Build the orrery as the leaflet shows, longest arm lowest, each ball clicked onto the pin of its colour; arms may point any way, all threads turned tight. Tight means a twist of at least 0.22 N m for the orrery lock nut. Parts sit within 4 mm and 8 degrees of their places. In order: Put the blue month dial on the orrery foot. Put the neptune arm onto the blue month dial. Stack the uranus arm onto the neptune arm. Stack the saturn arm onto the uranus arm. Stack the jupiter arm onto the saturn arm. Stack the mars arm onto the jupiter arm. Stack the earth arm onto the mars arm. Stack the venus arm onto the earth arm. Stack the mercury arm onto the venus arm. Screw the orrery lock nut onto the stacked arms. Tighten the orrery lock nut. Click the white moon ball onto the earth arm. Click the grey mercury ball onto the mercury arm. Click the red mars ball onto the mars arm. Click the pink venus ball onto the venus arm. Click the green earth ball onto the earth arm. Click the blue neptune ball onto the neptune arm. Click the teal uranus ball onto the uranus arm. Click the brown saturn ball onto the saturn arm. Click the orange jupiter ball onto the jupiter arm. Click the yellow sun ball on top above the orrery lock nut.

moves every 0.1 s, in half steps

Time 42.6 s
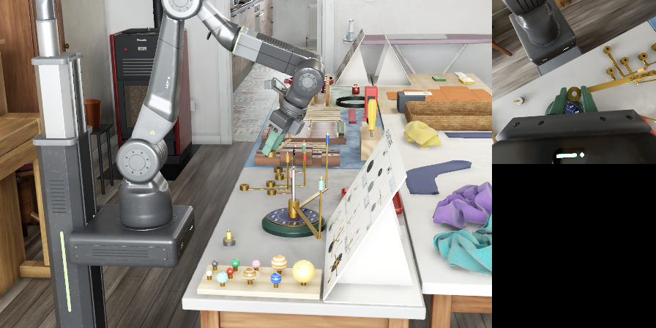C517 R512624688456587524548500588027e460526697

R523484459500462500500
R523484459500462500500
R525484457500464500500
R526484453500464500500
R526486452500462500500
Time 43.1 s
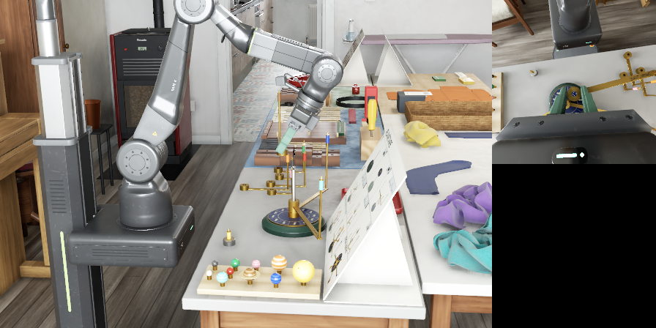C517 R519620676450587507514500599027e468529696

R530490450500464500500
R530498450500468500500
R520514465500480500500
R508526485500490500500
R501518496
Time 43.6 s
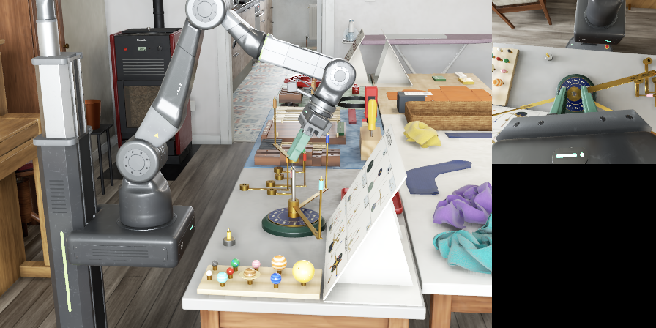C517 R525623667450586497493500600027e475532694

hold
hold
hold
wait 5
R498510502
R496522501
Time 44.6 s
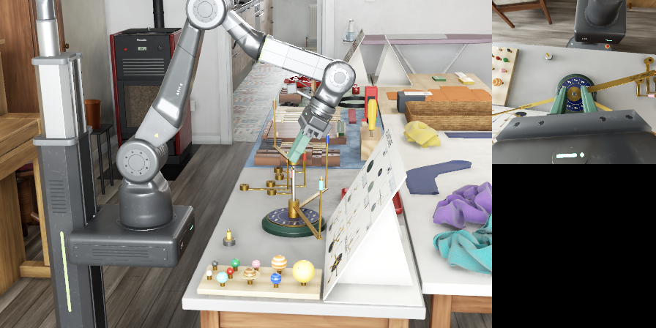C517 R525624667450587497494500600027e475532694

R498530500
R498536500
R498556500
R498576502
R498572502
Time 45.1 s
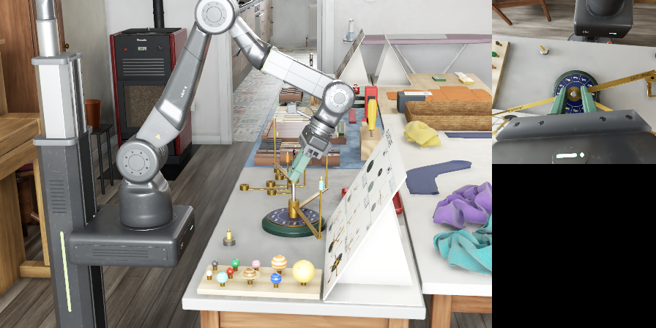C517 R525638667450587497494500600027e482536694

R498558502
R496542501
R496530501
R498514502
hold
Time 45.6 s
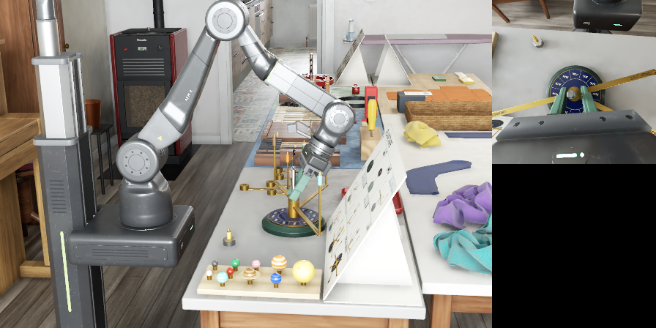C517 R525648667450586497494500600027e487539693

R498502502
R498498502
hold
hold
R496498501
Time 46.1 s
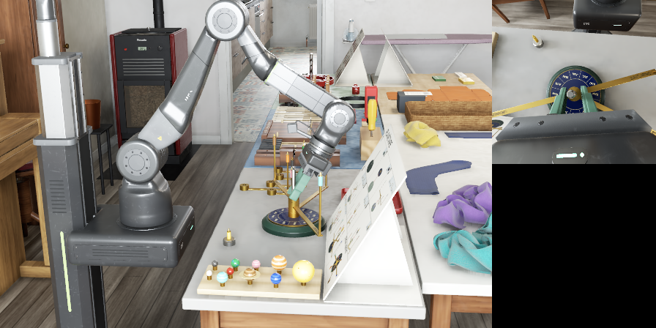C517 R525648667450586497494500600027e487539693

hold
hold
R496500501500500500513
hold
hold
hold
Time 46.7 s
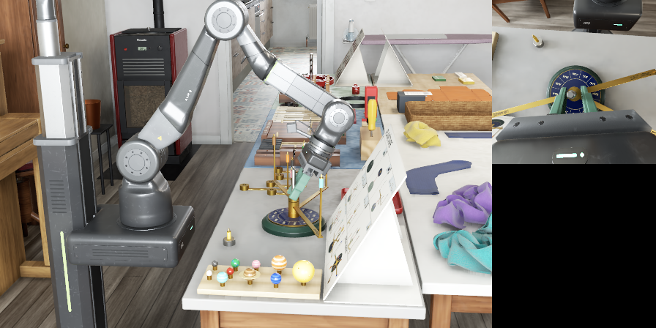C517 R525648667450587496493501600030e486539693

hold
hold
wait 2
R500478500
R500452500
R498424502
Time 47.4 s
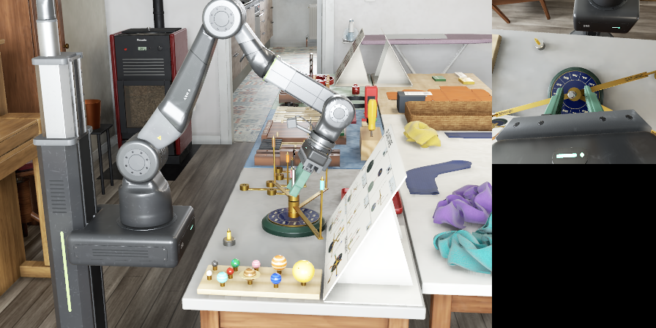C517 R525643667450587497494500600040e484537693

R495404505
R489400520500494500500
R481406540500488500500
R472428562500480502500
R463452579500476502500
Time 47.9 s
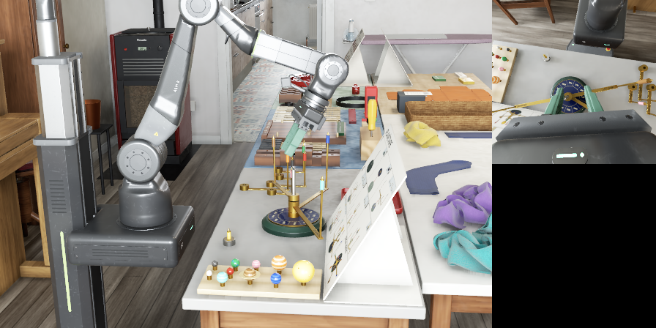C517 R521619675451587492485500599040e468529699

R457476588500472500500
R457490592502470500500
R456498594502470502500
R456500596500470500500
R456500596500468500500
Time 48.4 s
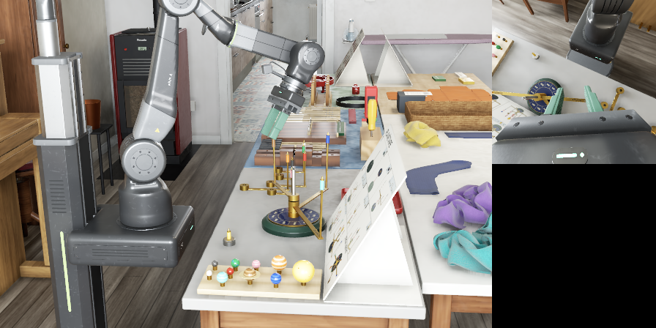C517 R510616700455586478458501591040e454524708

R456500594502468500500
R458500595502470500500
R458502595502470500500
R461512593502470500500
R461524589502472500500
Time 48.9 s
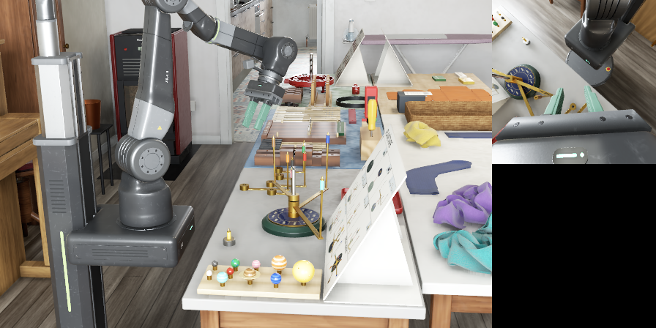C517 R500616724462587467435501576040e446523713

R467550578502474500500
R474574561502476500500
R486594536502484502500
R493604517502492500500
R497606506
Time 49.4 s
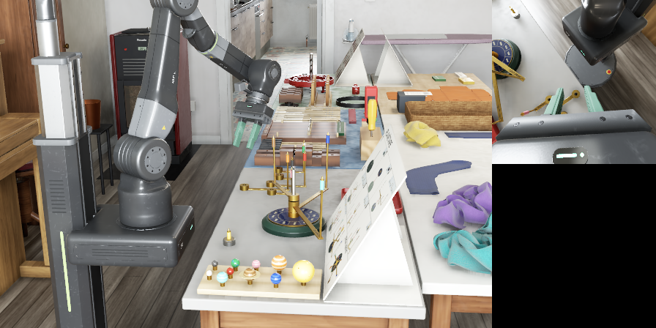C517 R493638740470586460420500560040e452527726

R498600500
R500582498
R500556498
R498528498
hold
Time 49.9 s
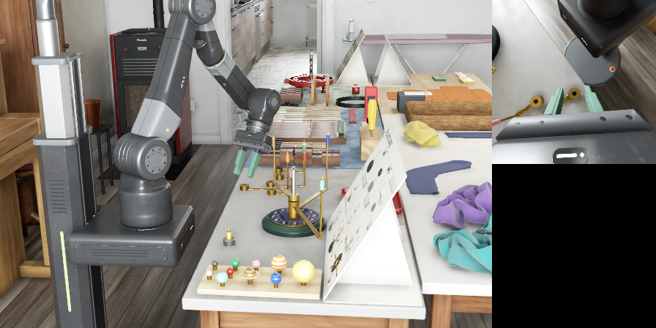C517 R493657741470587460420500560040e462533736

R500500498500500500500
hold
R500502500
R498514498
R498530498
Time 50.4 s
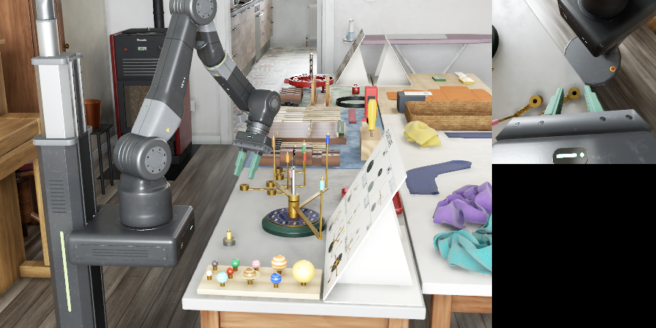C517 R493658740470586460420500560040e462533737

R500536498
R500532498
R498518498
hold
hold
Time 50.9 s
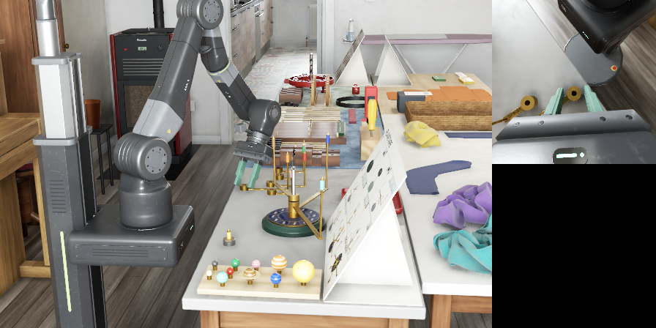C517 R493665740470586460420500560040e466537741

R498498498500500500475
hold
R500500500
hold
hold
hold
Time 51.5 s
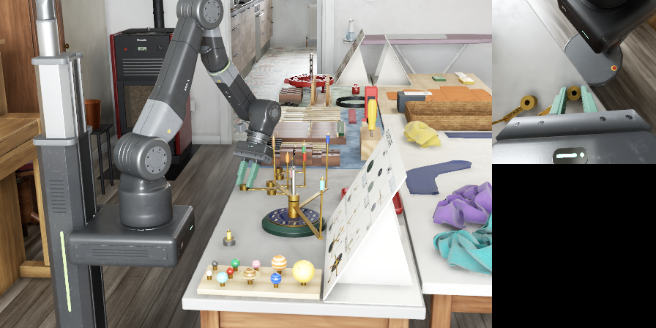C517 R493665741470586460420500560027e466537741

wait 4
R499498496
R499498494
hold
hold
hold
R500478500
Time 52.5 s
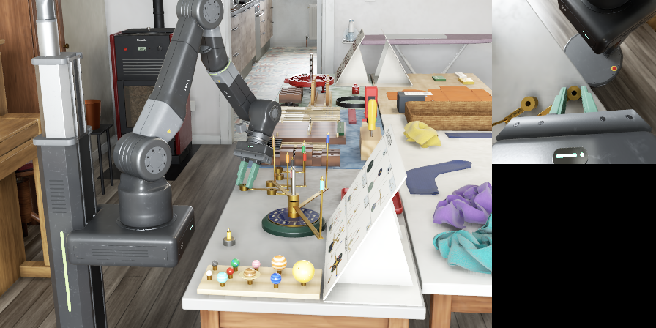C517 R493665740469586460420500560027e466537741

R500452500
R498424498
R498404498
R501394496
R501394492500502500500
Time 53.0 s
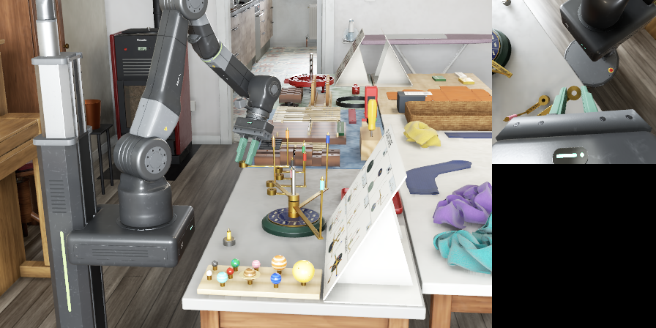C517 R493644740470587460420500560027e455528729

R505400485500510500500
R505408479500520500500
R509420471498530502500
R512432465498534502500
R515444460500536500500
